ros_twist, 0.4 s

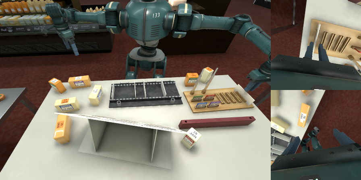R 300 -422 233, 0 1 -100, -56 -83 -1, 110. L 303 634 91, -1 0 -100, 28 -96 0, 18. Base. Camera 894 108 595, -67 -15 -73, -20 98 -2

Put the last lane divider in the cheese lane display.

right_twist: {linear: {x: 0.000, y: 0.000, z: 0.000}, angular: {x: 0.00, y: 0.00, z: 0.00}}
right_gripper: {position: 0.110}
left_twist: {linear: {x: -0.008, y: 0.000, z: -0.053}, angular: {x: 0.00, y: 0.00, z: 0.00}}
left_gripper: {position: 0.018}
cmd_vel: {linear: {x: 0.000, y: 0.000}, angular: {z: 0.000}}
